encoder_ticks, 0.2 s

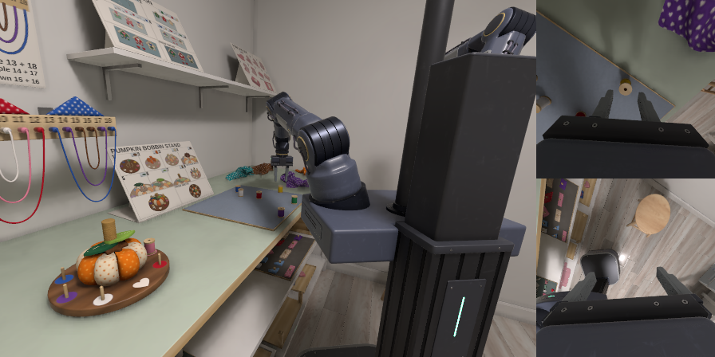R joints 9 7 -2 88 -20 82 -8, 408 -368 372, 0 0 -100, 0 -100 0, 110. L joints 5 69 10 47 -33 67 11, 658 206 82, 0 0 -100, -3 -100 0, 44. Torso joints 577. Base. Camera -573 421 378, 97 -12 -23, -11 -99 3
2148,2125,2025,3050,1824,2977,1951,110,2106,2839,2167,2585,1675,2807,2171,44,577,0,0,2048

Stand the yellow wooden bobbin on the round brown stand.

2148,2126,2025,3049,1824,2978,1951,110,2111,2857,2164,2576,1673,2795,2169,44,577,0,0,2048
